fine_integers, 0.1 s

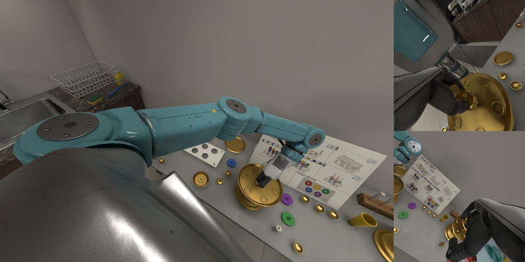R 407 -350 413, 0 0 -100, 98 20 0, 34, tips 15 13 110, 15 81 111, 6 43 75. L 424 41 183, -1 -1 -100, 100 0 -1, 20, tips 16 -28 124, 24 -62 125, 6 -64 125. Base. Head 48 47. Camera 82 59 696, 46 50 -73, 74 -67 0
40695,-35002,41265,-19844,-24338,-22,3432,1544,1277,11046,1532,8075,11115,634,4343,7470,42368,4061,18262,22222,22190,-185,1980,1596,-2803,12440,2388,-6200,12517,633,-6367,12521,0,0,0,8308,8204

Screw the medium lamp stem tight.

40609,-35011,41282,-19847,-24340,-27,3415,1531,1233,10972,1531,8126,11164,633,4365,7479,42345,4180,18262,22215,22187,39,572,1596,-3103,12340,2388,-6100,12417,633,-6267,12421,1,-11,0,8302,8206
